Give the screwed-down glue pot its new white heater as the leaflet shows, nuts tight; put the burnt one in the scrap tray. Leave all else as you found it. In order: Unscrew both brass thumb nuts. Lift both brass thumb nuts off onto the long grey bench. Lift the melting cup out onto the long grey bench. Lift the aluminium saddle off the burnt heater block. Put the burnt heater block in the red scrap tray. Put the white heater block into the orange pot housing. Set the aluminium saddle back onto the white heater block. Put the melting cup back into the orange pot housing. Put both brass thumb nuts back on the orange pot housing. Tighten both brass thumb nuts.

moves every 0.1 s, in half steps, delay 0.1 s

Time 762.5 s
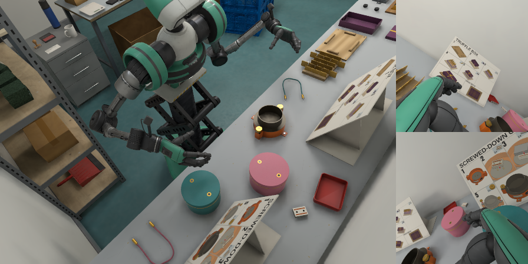C551 R477686387579536550550509414096t515488623i521606624m504606625r487607622l472604602e368701436 L576689520472525407405506530096t515512623i521394624m504394625r487393622l472396602e497728573

hold
R500492500e509508502 L500492500e498492509
R498476500e523512506 L498476500e496474519
R498458502500500498500e530504507 L498458502500500498500e495454525
R498450502e529490505 L498450502e495446527
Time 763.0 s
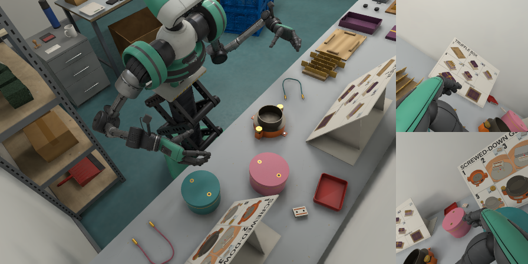C551 R476681387579536549550509414096t515488623i521606624m504606625r487607622l472604602e372703436 L576684520472525407405507530096t515512623i521394624m504394625r487393622l472396602e497723577

R500454502e527482503 L498454500e495446525
R502466500500500502500e523480506 L500466500500500502500e492450520
R502482498e522488506 L502482498e490462514
Re515500505 L504496499e494482511
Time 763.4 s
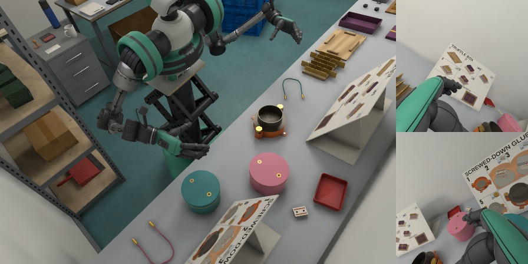C551 R476673387579536549550509414096t515488623i521606624m504606625r487607622l472604602e377699437 L576676520472525407405507531096t515512623i521394624m504394625r487393622l472396602e496713581

hold
R502500500
hold
hold
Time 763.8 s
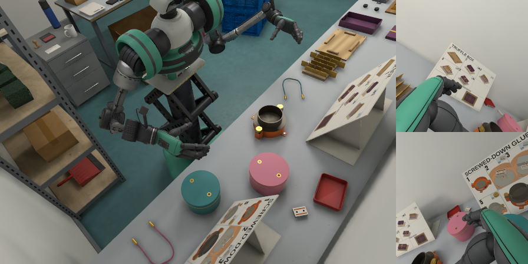C551 R477674386579536549550509414096t515488623i521606624m504606625r487607622l472604602e378700437 L577677520472525407405506530096t515512623i521394624m504394625r487393622l472396602e495712582

L498498500 B503501499
B510505496
B521510493
B530515490
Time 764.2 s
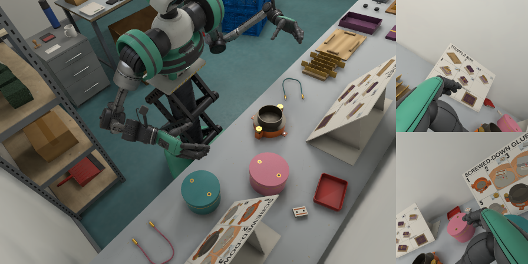C551 R478673385580536548549508413096t515488623i521606624m504606625r487607622l472604602e381700437 L580676518471525408405507531096t515512623i521394624m504394625r487393622l472396602e501712580

B536517488
B537518487
B534516488
B527513490
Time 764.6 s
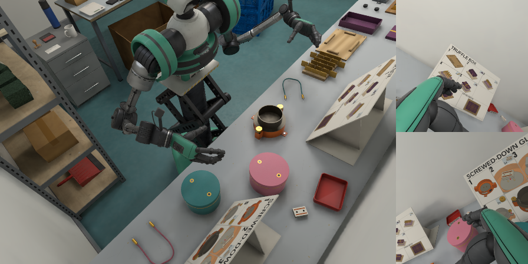C551 R491674380581536546546509412096t515488623i521606624m504606625r487607622l472604602e392700436 L596677509468525409406506534096t515512623i521394624m504394625r487393622l472396602e515712575

B517508494
hold
hold
hold
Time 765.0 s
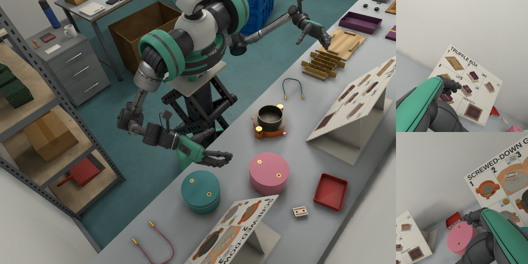C551 R495674378582536545545509411096t515488623i521606624m504606625r487607622l472604602e398700435 L602677506467525409407506536096t515512623i521394624m504394625r487393622l472396602e524712572

hold
hold
hold
hold
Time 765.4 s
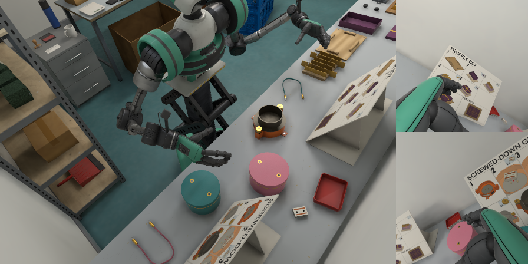C551 R495674378582536545545509411096t515488623i521606624m504606625r487607622l472604602e398700435 L602677506467525409407506536096t515512623i521394624m504394625r487393622l472396602e524712572

hold
hold
Ri498500500m500487500r500495501
Ri496500500m500461491r500472499l501485506
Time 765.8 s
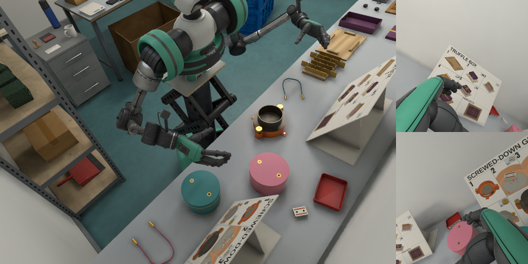C551 R494674378582536545545509411096t515488623i521606624m504606625r487607622l472604602e398700435 L601676506467525409407507536096t515512623i521394624m504394625r487393622l472396602e524712572

Ri495500500m501444468r501440477l505454502
Rm502454454r502442452l507437477
Ri498500500m502477460r505467448l506453454
Rr503493469l504482458
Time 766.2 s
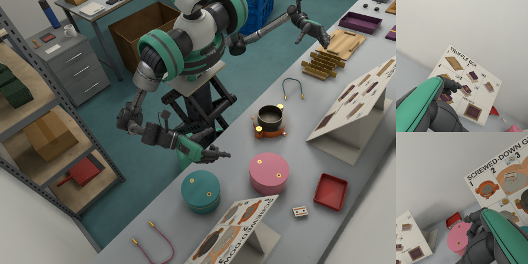C551 R494674378582536545545509411071t515488623i516604624m506544581r490540578l478539582e398700435 L601676506467525409407507536096t515512623i521394624m504394625r487393622l472396602e524712572

Rr500499492
Rm500500498r500500498l501500496
Rr499500497l501501497
Li499500500m500513500r500505501
Rl500500499 Li496500500m500539491r500528499l501515506
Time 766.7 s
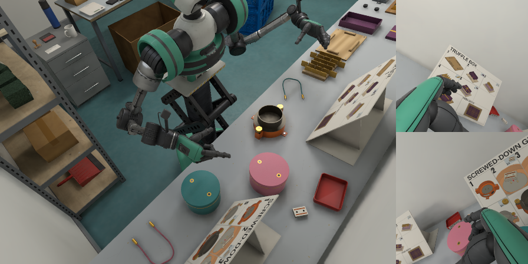C551 R494674378582536545545509411072t515488623i515605624m506543574r490540568l479538561e398700435 L601676506467525409407507536096t515512623i521394624m504394625r487393622l472396602e524712572

Rl500500499 Li495500500m501556468r501560478l505546502
Rl500499500 Li495500500m502546454r502558452l507563477
Rl500501500 Lm502522460r504533448l506547454
Lr502508467l504518458
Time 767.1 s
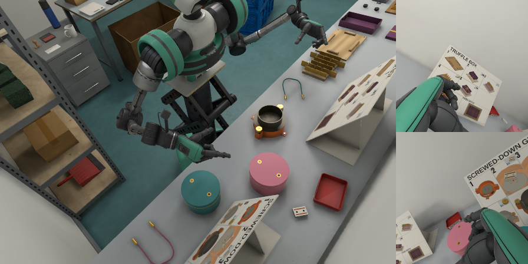C551 R494674378582536545545509411072t515488623i515605624m506543574r490540566l479539559e398700435 L601676506467525409407506536073t515512623i516395624m505454587r490458587l477455593e524712572

Li500499500l500500480
Lr500500498l501500496
Rl500499500 Lr500500499l501500498
R502500502498498500500t500504501i500496501 L497500496502502498500t500496501i500504501l500500497
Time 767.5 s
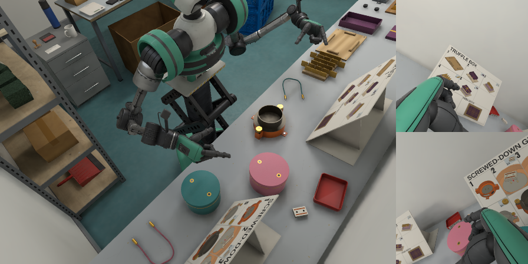C551 R494674378582536545545509411072t515488623i515605624m506543574r490540566l479540560e398700435 L601676506467525409407506536072t515512623i515394624m506456575r490460567l478461562e524712572

R507502507494492501500t500510501i500491501 L494500489503506493500t500490501i500509501
R517504515486484503500t500511501i500488501 L487502476505516485500t500489501i500512501
R531506525474472505500t500513500i500487500 L478504459512526475500t500487500i500510500
R544506537465460509500t500512500i500487500 L469504443518536464500t500488500i500510500
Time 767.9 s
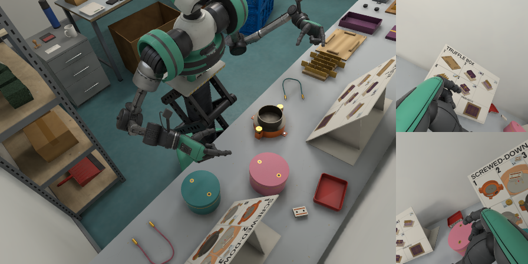C551 R497674381577541549552503415056t515498624i516594625m506543574r490540566l478539560e399699432 L599677503462531413411512543055t515502624i515407626m506456575r490460566l478461559e527712572

R553508545457452510500t500513500i500487500 L462504430520544455500t500487500i500511500
R558510550451448511500t500514500i500487500 L457506423521550451500t500486500i500511500
R561510554449446510500t500512500i500489500 L454506419521552451500t500488500i500511500
R561510556451444509500t500508500i500495500 L452506418521550451500t500497500i500504500
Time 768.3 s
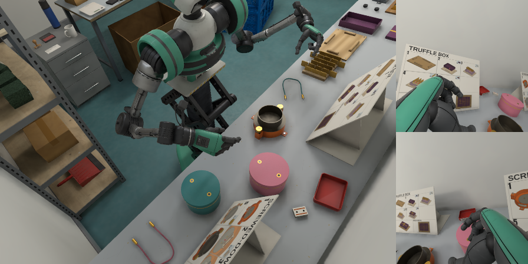C551 R507677390554563555579485440031t515514624i516577625m506543574r490540566l478539560e403693419 L590679488451557434437529572033t515486624i515420626m506456575r490460566l478461559e541708572

R560510558451444511500t500502500i500497500 L450506418521550449500t501479496i502522496m500500498r500499498l501499499
R558512556451446511500t500502500 L450506418523550449500t499500500i500503500m500501500r500499500l501500500
R558512558451446509500t500508499i500490499m500500499l501500499 L448506418523550449500t500499500i500504500e589456455
R560512558451446509500t499500500i499500500m500500501l501500500 L448506418521550449500t500507501i499492501m500500501r500500501l500500501e581456436
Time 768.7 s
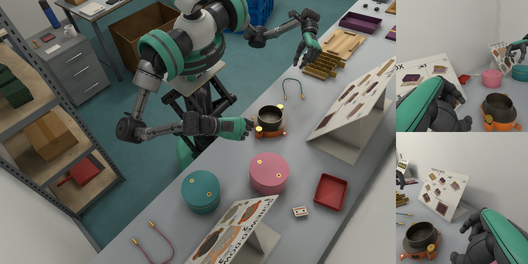C551 R517680400530583548595479478024t515519624i516573625m506543574r490540566l478539560e411686408 L581682474455580459474532591012t515472623i516435624m506456573r490459565l479461559e555701568

R560512560451446509500t500499500m500500501 L448506418521550449500e574458419
R558514560451446509500m500500501 L446510421521550451500
R556520559455448509500 L447516427520546454500
R546526550461456507500 L453522436515540461500
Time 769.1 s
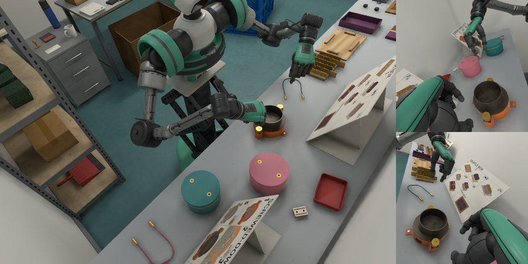C551 R529684411508597523596487523022t515521624i515573625m506543575r490540566l479539560e430683399 L571685459478597487519517597022t515479624i515427625m506456574r490459566l479461560e571692552

R534536538470468504500 L464532450510530470500
R521538526480480502500 L476538468506520480500
R509534515490490500500 L487534484502510489500
R503524504 L495522495
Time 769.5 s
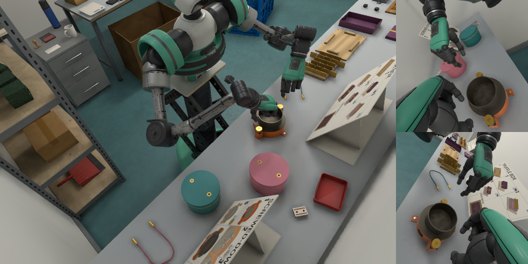C551 R537692419500600500587500549023t515520624i515573625m506543575r490540566l479539560e443683399 L564692448499600500544500590023t515479624i515427625m506456574r490459566l479461560e574689539

R500512500 L498510500
L500504500500500500500
L500500500
hold
